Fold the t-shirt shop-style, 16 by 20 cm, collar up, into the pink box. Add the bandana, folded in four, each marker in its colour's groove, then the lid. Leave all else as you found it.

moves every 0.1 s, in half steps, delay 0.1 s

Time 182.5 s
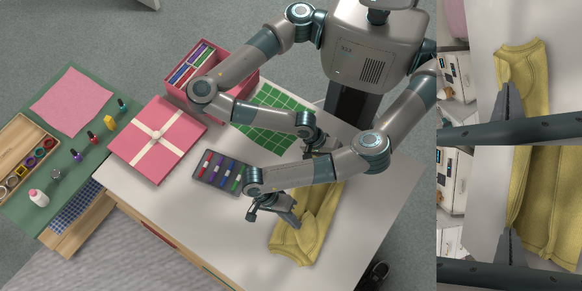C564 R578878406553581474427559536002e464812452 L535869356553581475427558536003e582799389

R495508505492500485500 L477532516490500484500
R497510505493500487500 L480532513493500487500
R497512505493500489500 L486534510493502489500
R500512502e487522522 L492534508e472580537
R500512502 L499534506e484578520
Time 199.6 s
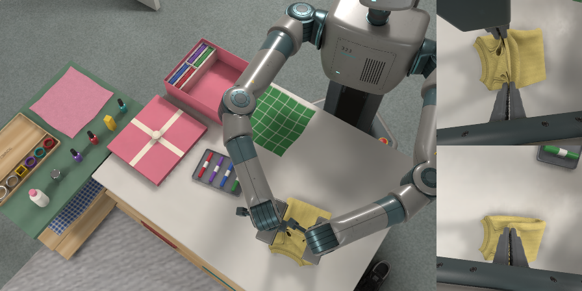C564 R521868353518597517543476587003e494796426 L547867340506597523543477587004e618808366

R490542484502500500500 L492542481501500498500
R493542487502500500500 L492542485501500498500
R493540489502500500500 L493540489
R496536493502500500500 L496536493
R499530496 L499528496500500500500
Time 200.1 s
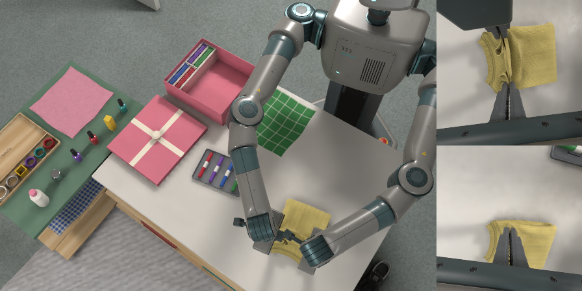C564 R519876350519596519543474587003e499803422 L545876336507597525543474587004e611812369

R500518498 L501518498
hold
hold
hold
R501498504
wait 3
R501498506 L503496505
hold
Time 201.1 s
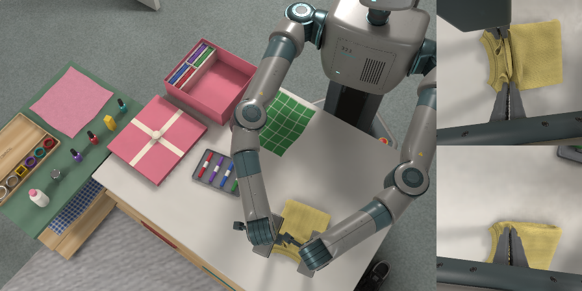C564 R519879349519596519543474587003e501804421 L545879336507597525543475587004e610814369

L503498505502500500500
L503498503
hold
hold
hold
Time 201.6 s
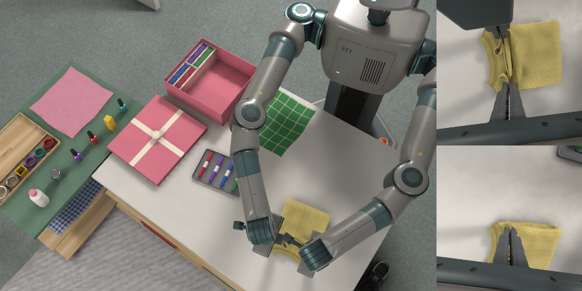C564 R519879349519596519543474587003e500804422 L546879336507596526543474587004e610814370

hold
R501496504500500500510 L503496503498500500510
R500494502500500500512 L503494503498500500511
R500496498495500503500 L500496498495500503500
R497498495491500504500 L497500495491500506500
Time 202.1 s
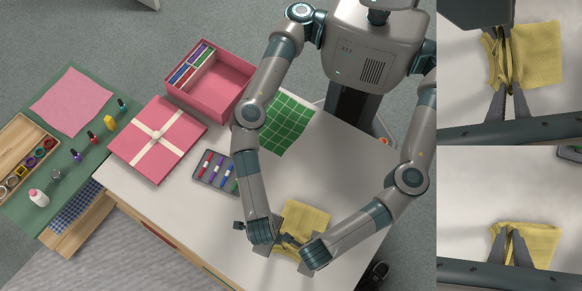C564 R519879349519596519543474587015e500804422 L546879336507597525543474587015e611813369

R493504489485500508500 L495504487485500508500
R490506482483500508500 L492506481483500508500
R488508476481500508500 L488508476481500508500
R485506473480500509500 L486508475482500510500e513496495
R485504471481500508500 L485506473482500510500e509496496
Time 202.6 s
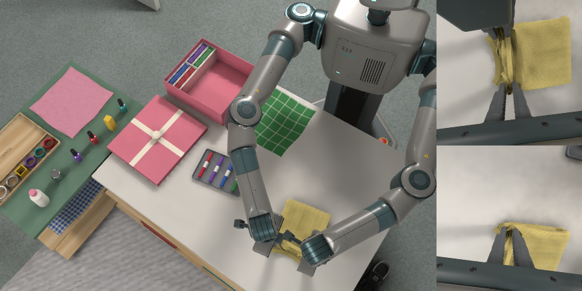C564 R517880345514599509544486589015e496802424 L544880332502599515544486589015e616814367

R485498473481500508503 L487498472482500510503
R489482478485500508500 L489482478483500508500
R493468487487500507500 L494466485487500507503
R500460502489500507500 L500458500491500506500
R508458515493500504506e483462516 L508458515493500504503
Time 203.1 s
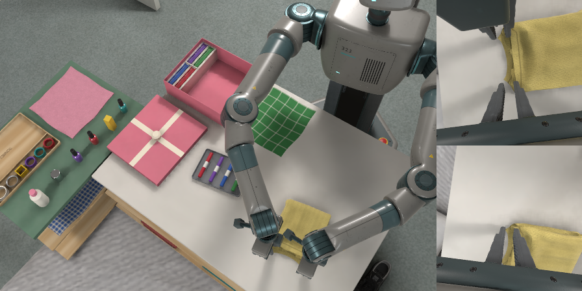C564 R514878340508600498544498590018e493799426 L541878327496600504544499590021e620811365

R513454530493500504500e473458523 L515456529495500503500
R519452539494500501504 L519452539495500503505
R523450546495500503500 L523450546493500504500
R527454553493500504504 L527454553493500504504
R531466561493500504500 L533466560493500504500
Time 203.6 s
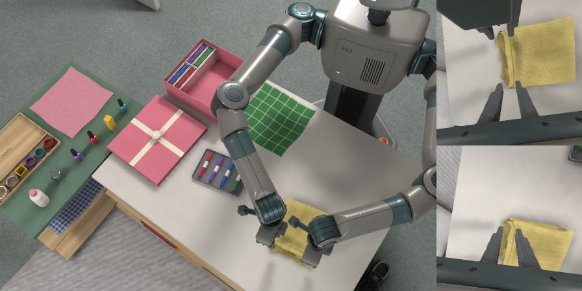C564 R517869346506600492544504590032e486788433 L544868333493600498544505589033e631807362

R534480566493500504504 L536480565495500503503
R537490571494500501500 L537490571495500503500
R536496574494500501503 L538496573495500503504e549502490
R539498577494500501500 L539498577495500503500e550500492
R539496579495500503503 L539498579495500503500e542498494
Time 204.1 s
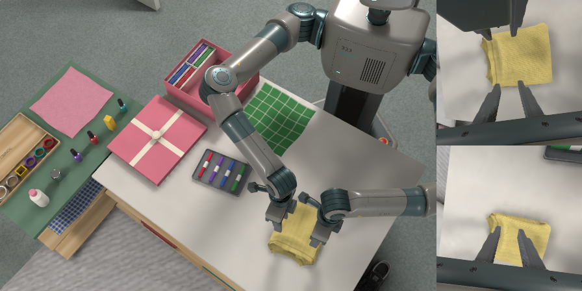C564 R524865360503599487544511589039e478781441 L551865347490599492544511589040e643806360

R539498579495500503500 L541500579e538504495
R538496575495500503500 L538500575497500503504e534502498
R537498571496500501500e489480521 L537500571497500503500
R535502568496500501503e492484518 L535502568496500501500
R530498559 L530496559496500501500
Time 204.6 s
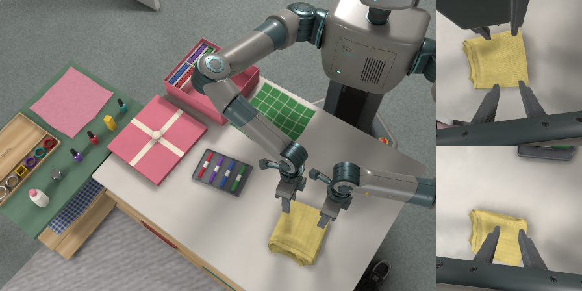C564 R532865376501598482544516588045e474776447 L559866362488599488544516589044e651805359

R524498550498500500500 L526498549
R516498533 L516498533
hold
hold
hold
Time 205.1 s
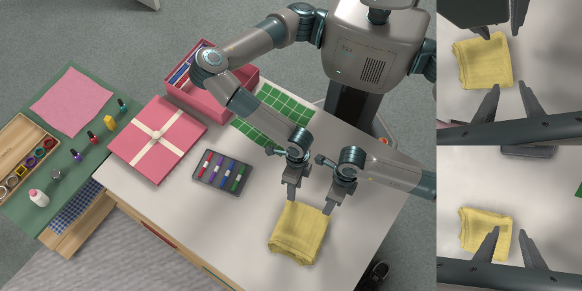C564 R536865383500598481544517588045e473774449 L562865370488598487543517588044e653805359

hold
hold
R500506500 L500506500
R500514498 L500514498
R499522496 L499522496
R499528496500500500497 L499526496
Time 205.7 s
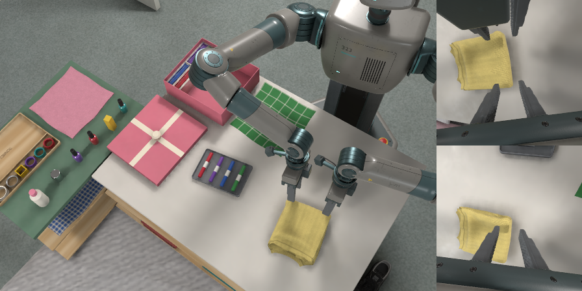C564 R536867383500598481544517588045e473776448 L562867370488598487544517588044e653806359

R499530496 L499530496
R499534496 L499534496502500500500
R501536496502500500500 L499536496
R501536498 L500536498
R500534498 L500536498
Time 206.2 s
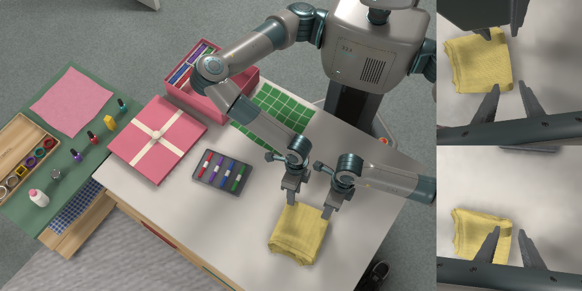C564 R535875381501598482544516588042e474780446 L562874368488599488544516589044e653811359

R500532500 L500534500
R500530502 L500530502
R500528502e504516491 L500526502
R500526502 L502524501
R500522502 L502522501
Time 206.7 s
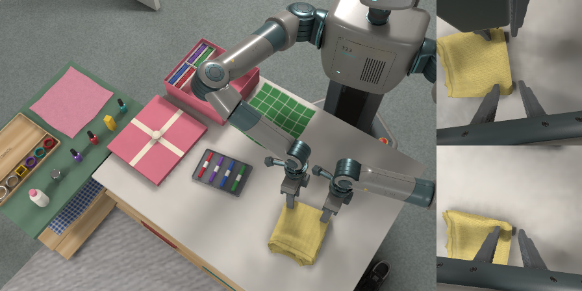C564 R535881381501598482544516588042e474784444 L562881368488599488544516589044e653815359

R500516502 L500518502
R500512502 L500514502
R500508502
hold
hold
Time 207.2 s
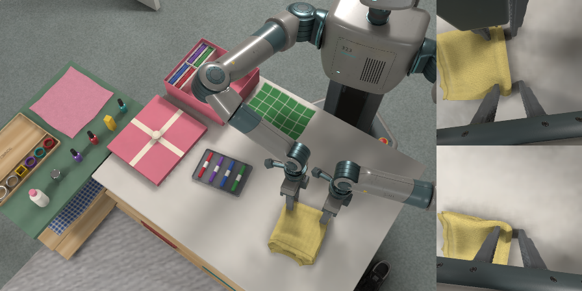C564 R535884381501598482544516588042e474786444 L562884368488599488544516588044e653817359

L500500502
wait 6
L500500500
R500500500500500500495 L500500498502500500493
R500500498
R499500496500500500492 L497500497502500500495
R497502497 L497500497
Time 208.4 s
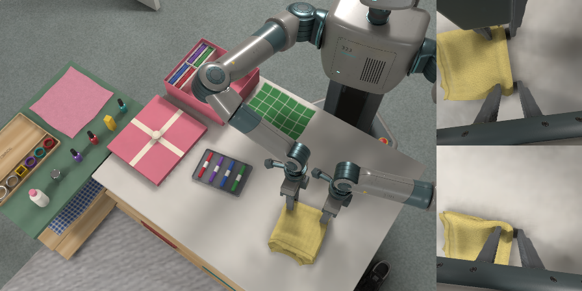C564 R535884381500598482544516588032e474786444 L562884368488599488544516589032e653817359

R497502495502500500494 L497500495500500500495
R497502495 L497500495
R497502495502500500495 L497502495500500500494
R497502495 L497502495
R497504495500500500494 L499502494500500498495
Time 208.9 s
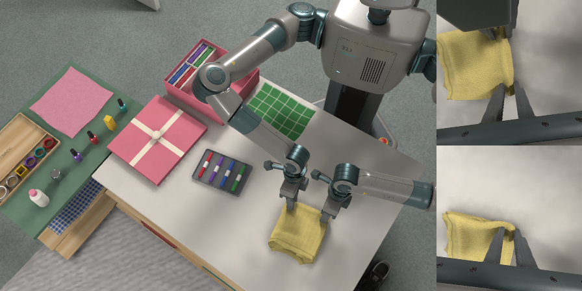C564 R534884379501598482544516589022e474786443 L561884366488599488544516589021e652817359

R497502495 L499502494
R497504497500500500495 L499502494500500498494
R497502495 L497502495500500500500
R497504497500500500494 L497504495500500500494
R497504497500500500494 L497504495500500500494
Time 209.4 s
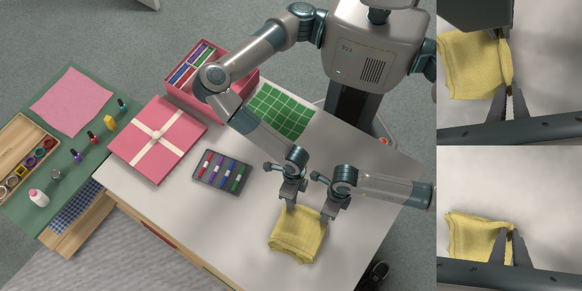C564 R534883378500598482544516588008e474786443 L560883365488599488544516588008e652816359

R497504497
hold
hold
L502504500
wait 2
R500496500 L501496498
R500486498 L501486498
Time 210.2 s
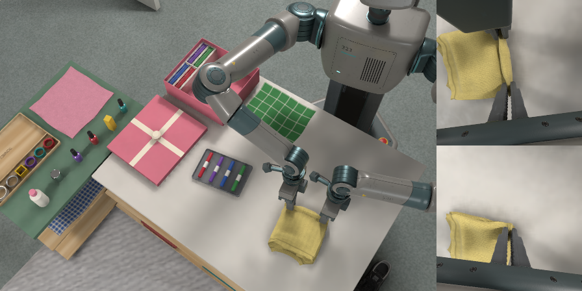C564 R533883378501598482544516589007e474786443 L560883365488599488544516588008e652816359

R497476497 L499476496
R497466497 L499468496
R497458497 L497460497
R497454497 L497454497
R497452495 L497452497
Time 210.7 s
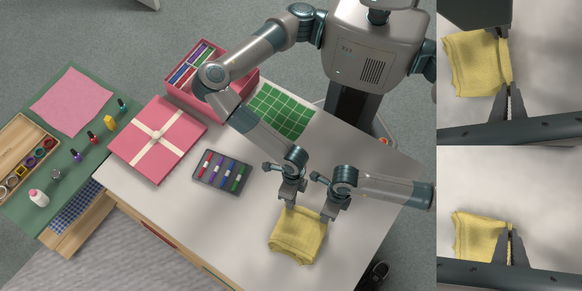C564 R533878377501598482544516588007e474783444 L559878363488599488544516589007e651813359

R497450495e505474505 L498448492
R496446493e505472505 L496446491
R496442493e507472504 L496442491
R496440491502500500500e505476505 L496438491502500500500
R493438489503500497500e507478503 L496438491503500497500
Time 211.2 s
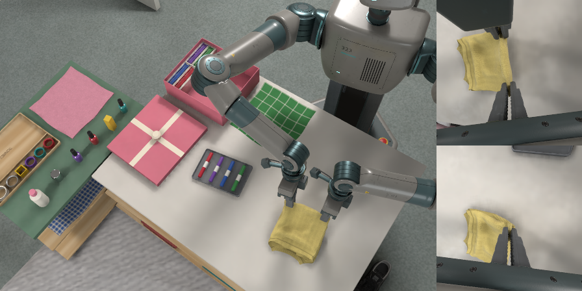C564 R532867375501598482544516588007e475777446 L559867362488599488544516589007e650806359

R493436487505500497500 L493436487505500497500
R492434483507500496500 L492434485505500497500
R492432483 L490434484505500497500
R492432483507500496500 L492432483505500497500
R493430487 L493432487505500497500e481460507
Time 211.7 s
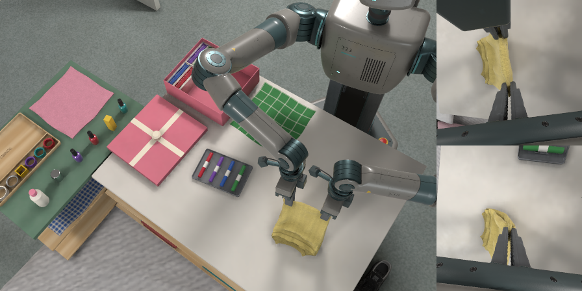C564 R530854371503599486544511589007e477772447 L557854358490599492544511589007e647799360

R494430491507500496500 L496430491505500497500
R500428498508500498500 L500428498505500497500
R503428505508500498500 L503426503507500496500
R507428513505500497500 L507426511507500496500
R508426519505500497500 L510428518507500496500
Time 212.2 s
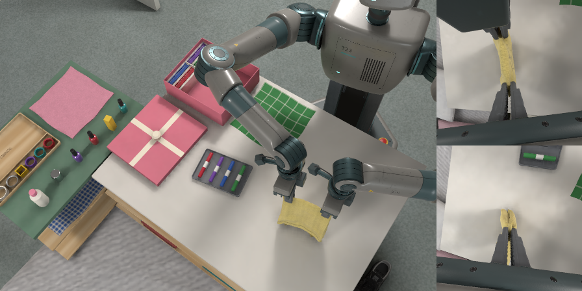C564 R530840370505599491544506590007e479767447 L556840357493600497544506589007e644790361

R510430524507500496500e512468507 L512430524505500497500e495450512
R513434528507500496500 L513434528505500497500e501438514
R515442529506500499500 L515442529505500497500e503444514
R516448531504500499500 L516448531e505458511
R518454533 L518456533e508468508
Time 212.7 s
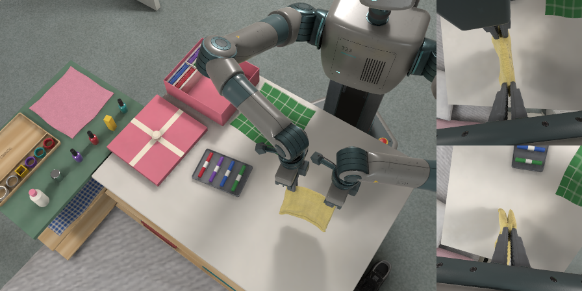C564 R532826375507600495544501590007e481760450 L559826362495600501544501590007e644780364

R518460535 L518458535e512464509
R519464539 L520464541e517456512
R520468542 L522466542e517458512
R521470544 L523472544
R521474544 L522474542
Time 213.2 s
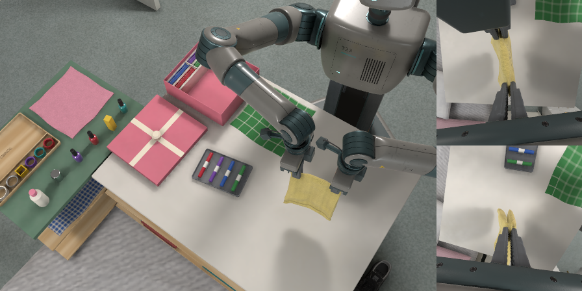C564 R536818382507600496544501590007e480755454 L562818369495600502544501590007e648771366

R520478541 L522478540
R519482539 L519482539
R518484535 L518486535
R516488531 L518488531
R511492522 L511492522
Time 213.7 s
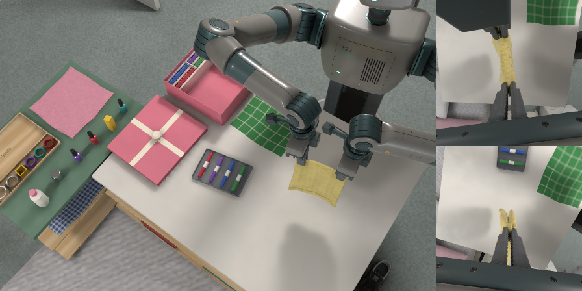C564 R540815390507600496544501590007e480752458 L566815377495600502544501590007e651769367

L507494513
hold
hold
hold
hold
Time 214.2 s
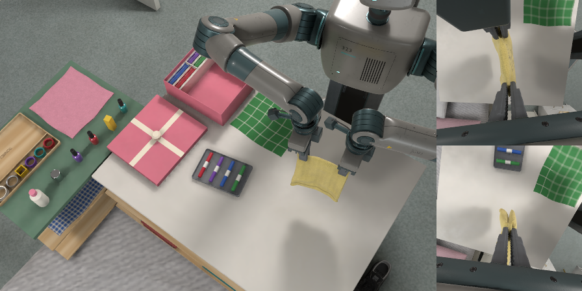C564 R541814392507600496544500590007e479752458 L567814379495600502544500590007e652768367

hold
hold
hold
hold
hold
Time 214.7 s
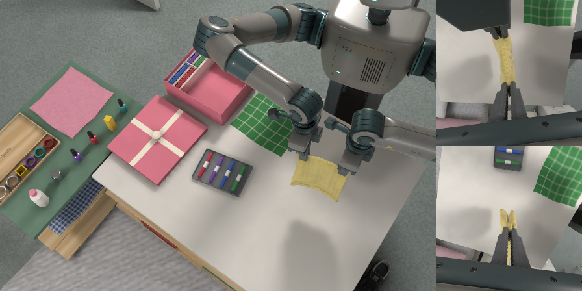C564 R541814392507600496544500590007e479752458 L567814379495600502544500590007e652768367

hold
hold
hold
E490498
E465493
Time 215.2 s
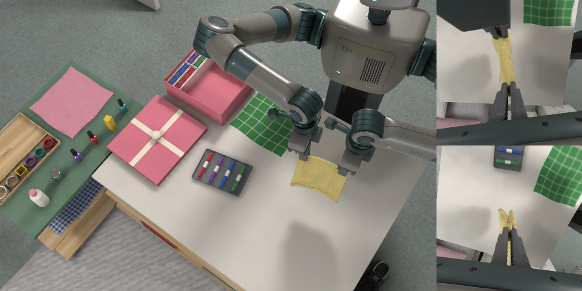C564 R541814392507600496544500590007e479752458 L567814379495600502544500590007e652768367

E435487
E415484
E417484
E441489
hold
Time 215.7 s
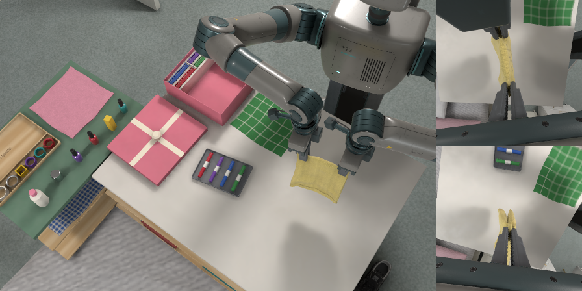C564 R541814392507600496544500590007e479752458 L567814379495600502544500590007e652768367

hold
hold
hold
hold
hold
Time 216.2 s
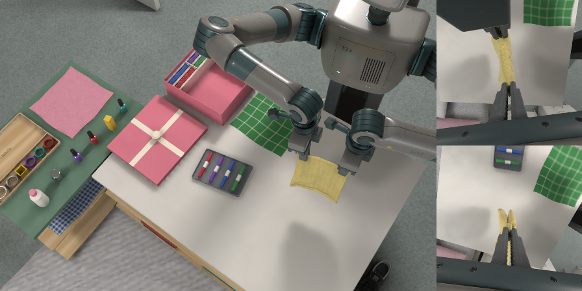C564 R541814392507600496544500590007e479752458 L567814379495600502544500590007e652768367

hold
hold
hold
B497497499
B490490495
B481482491
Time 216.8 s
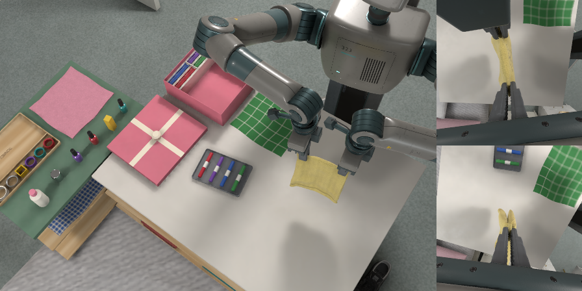C564 R540814393507600497545500589007e478752461 L566814380495600503545500589007e650768369

B473475487
B466468483
B460462480
B456459478
B454457476
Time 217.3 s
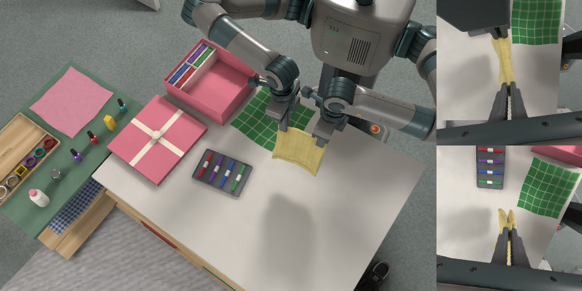C564 R524814425507600496551500586006e468752495 L550814410495600503551500586007e633768392

B452455476
B453455476
B455458477
B459462479
B464466482
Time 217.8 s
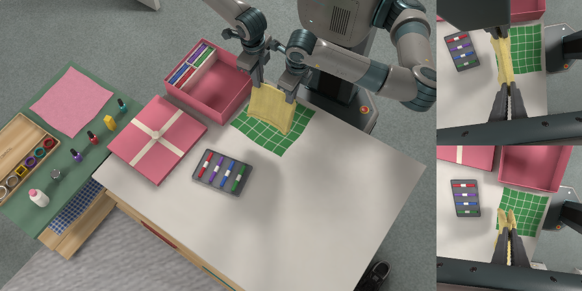C564 R507814466507600495558500582006e458752540 L531814448496600503558500581007e613768423

B470472485
B478479488
B486486493
hold
hold
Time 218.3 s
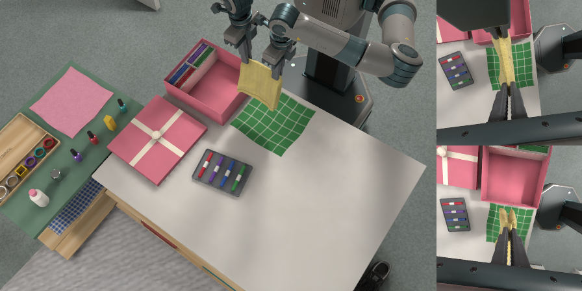C564 R501814483507600494561500579006e455752559 L525814465496600503561500579007e606769436

hold
B499500500
hold
hold
hold
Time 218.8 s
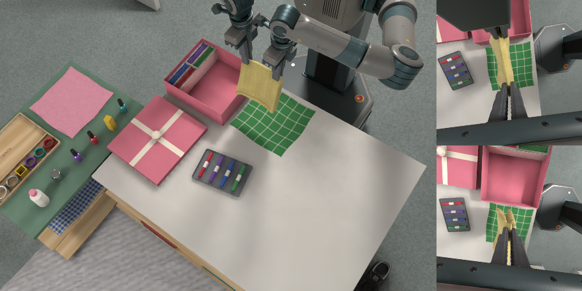C564 R502814483507600495561500579006e455752560 L525814465496600503561500579007e606768437

hold
hold
hold
hold
hold
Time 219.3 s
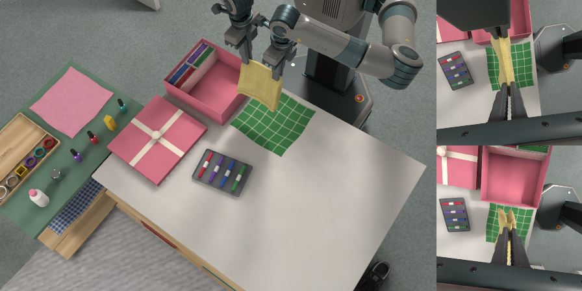C564 R502814483507600495561500579006e455752560 L525814465496600503561500579007e606768437

hold
hold
hold
hold
hold
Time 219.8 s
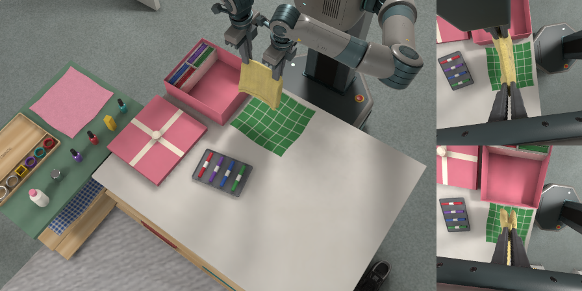C564 R502814483507600495561500579006e455752560 L525814465496600503561500579007e606768437

hold
hold
hold
hold
hold
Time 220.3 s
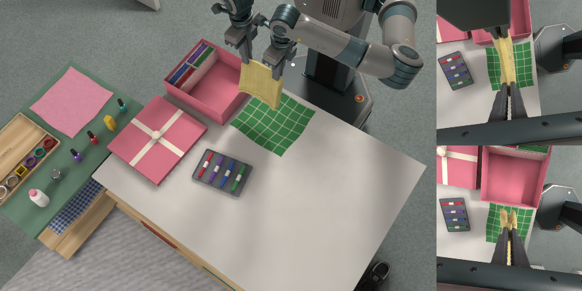C564 R502814483507600495561500579006e455752560 L525814465496600503561500579007e606768437

hold
hold
hold
hold
hold
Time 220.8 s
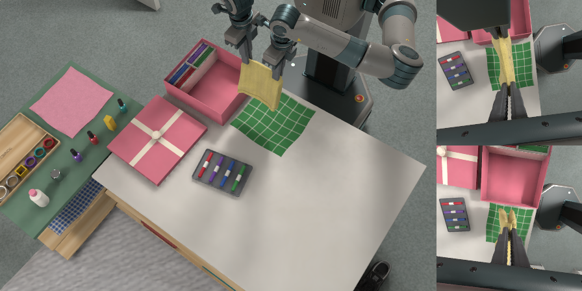C564 R502814483507600495561500579006e455752560 L525814465496600503561500579007e606768437

hold
R496496507 L496496507
R491492513 L491492513
R487490521501500498500 L487490521
R485488524 L485488524501500498500
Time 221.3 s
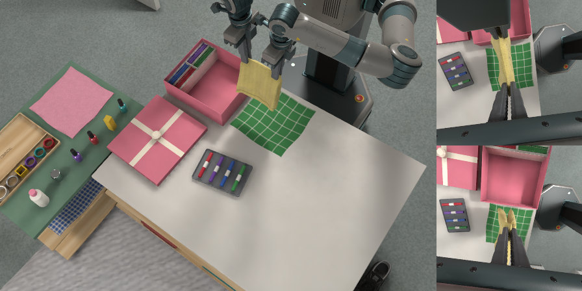C564 R500813484507600495561500579006e454752561 L524813466496600503561500579007e604768437

R483486525 L483486525
R482484527501500498500 L482486527
R479484530 L481486531503498500500
R477486533503498500500 L478486534
R474486536504498498500 L476486537504498498500
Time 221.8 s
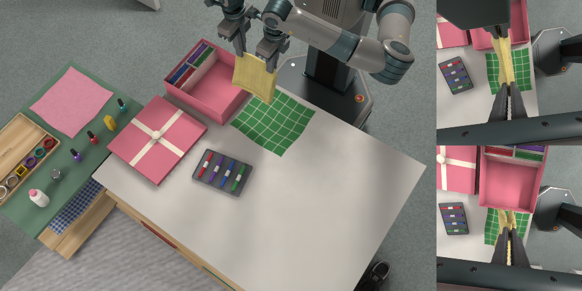C564 R496811489508600496561499580006e451752567 L520811472497600505560498580007e599766440

R476488537 L474488539
R473490540 L473492540
R472494542503500500500 L472494542501500498500
R470496546504500498500e481508540 L472496544503500497500e459490523
R469496547e482508542 L471496549
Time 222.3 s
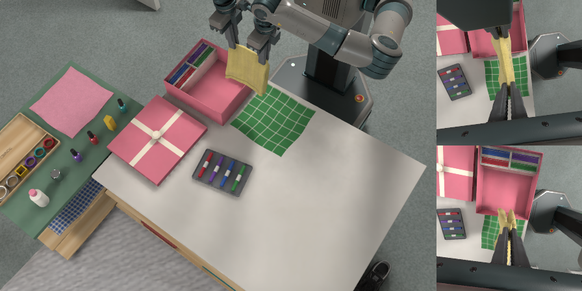C564 R490809497509600498560496580006e447754574 L514809480498600506560496580007e590764444

R468498552504500498500e479512548 L468498552504500498500
R467498556504500498500e478516550 L467498556
R466498558504500498500e477518551 L466498558504500498500
R466498558504500498500e478518553 L467498559
R466498558504500498500e479518551 L467500559504500498500
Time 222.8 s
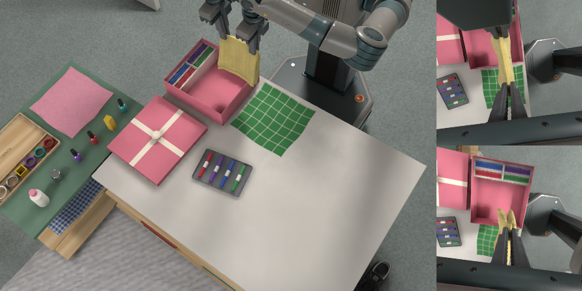C564 R482809508510599500560494580006e442756585 L506809491500600509559493580007e581762450

R468500557504500498500e482518551 L468500557
R471500554504500498500 L471500554504500498500
R477500551505500497500 L475500550
R480498544 L480500544504500498500
R484500539505500497500 L486502538504500498500
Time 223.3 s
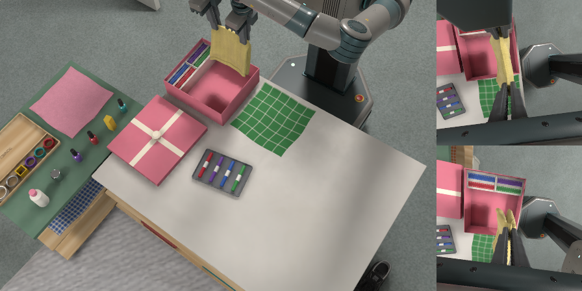C564 R476810519513599503560490580006e439760595 L499810502501599511559491580007e572761456

R491512535507500495500 L491514535507500495500
R494526532508500494500 L495526530508500494500
R498544527511500494500 L498542527509502492500
R499554523511500494500 L500552521509502492500
R502554515511500494500e487526499 L504556517509500492500e485540490
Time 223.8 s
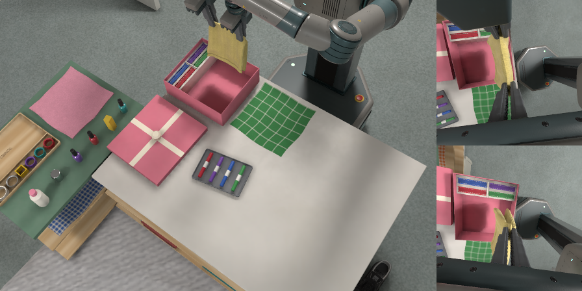C564 R474816526517598508559483579006e436765599 L497816508506599516559484579007e567766457

R506552511508500494500 L506552511510500495500
R509546508507500495500 L509548508507500495500
R508546507505500497500 L508546507505500497500
R506542505505500497500 L506544505505500497500
R505542507504500495500 L506542505505500497500
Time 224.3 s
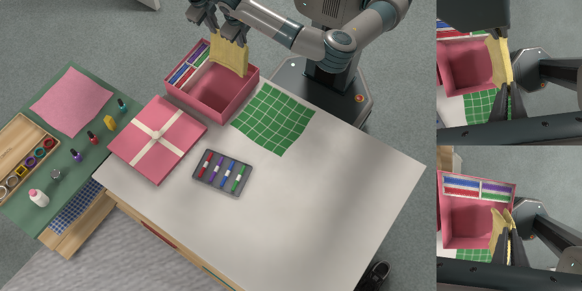C564 R474826527520597513558477578006e434770598 L498827510509597521558478578007e565773455

R506538505504500495500 L506538505505500497500
R505536504 L506536505505500497500
R506532502504500498500 L506532502
R506530502504500498500 L506530502503500497500
R504526501e498510493 L504528501503500497500e495518496
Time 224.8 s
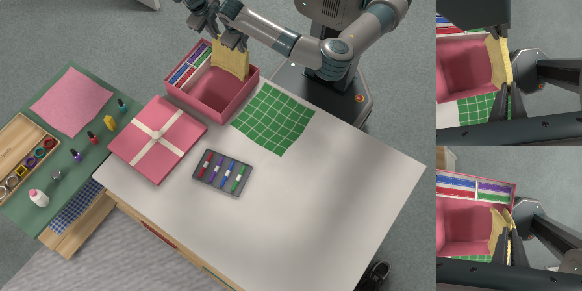C564 R475834528522596516558474577006e433774597 L498834510511596524558474577007e565779453

R504522501503500497500e497508497 L504524501
R503514503
L504506501
hold
hold
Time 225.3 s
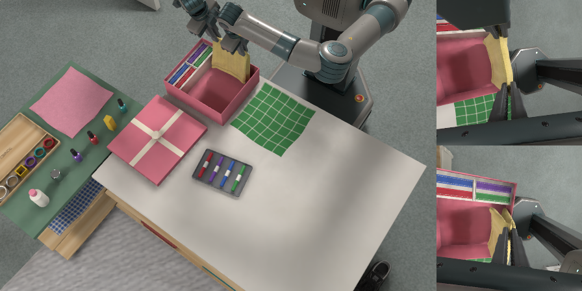C564 R475838528524596517557472577006e432775597 L499838510512596525557473577007e565781453

R503498500
hold
hold
R503498500
R503498497 L501498498
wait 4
